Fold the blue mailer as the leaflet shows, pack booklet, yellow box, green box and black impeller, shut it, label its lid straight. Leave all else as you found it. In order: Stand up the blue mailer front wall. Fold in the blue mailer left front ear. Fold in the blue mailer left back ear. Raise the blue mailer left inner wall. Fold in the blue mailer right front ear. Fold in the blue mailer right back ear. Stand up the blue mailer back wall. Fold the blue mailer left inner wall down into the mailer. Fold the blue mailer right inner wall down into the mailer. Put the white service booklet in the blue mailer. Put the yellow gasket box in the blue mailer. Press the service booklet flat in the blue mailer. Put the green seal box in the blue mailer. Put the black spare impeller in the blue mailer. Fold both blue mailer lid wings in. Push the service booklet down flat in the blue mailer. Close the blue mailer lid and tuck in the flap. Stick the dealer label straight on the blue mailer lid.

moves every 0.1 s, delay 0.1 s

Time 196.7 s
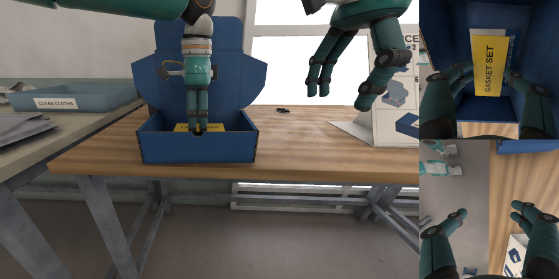C526 R549512317500600500498500600078t500452645i512546647m488547647e615462281 L493537343500600500498500600050t500534645i512466647m488466647e431476302 E499526

L500514500t500502500i500497500m500497500
L500509500t500503500i500496500m500496500
L500504500500501500500t500504500i500495500m500495500
Lt500506500i500495500m500495500
hold
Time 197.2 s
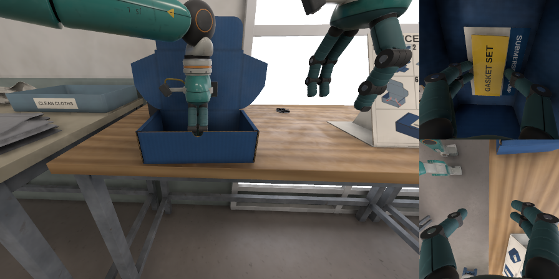C526 R549512317500600500498500600078t500452645i512546647m488547647e615462281 L493543343500600500499500600059t500538646i512461647m488462647e431478301 E499526

hold
hold
hold
L500499500500499500500
hold
hold
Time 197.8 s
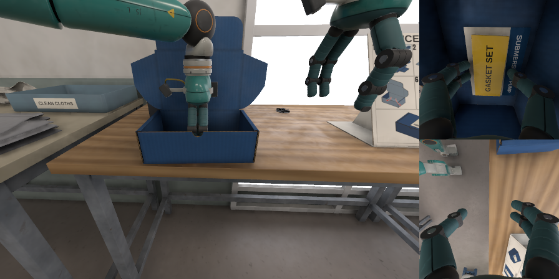C526 R549512317500600500498500600078t500452645i512546647m488547647e615462281 L493543343500600500498500600065t500542645i512459647m488459647e431478301 E499526

hold
L500497501
L500492501
L500481500
L500470499
L497461499500499500500
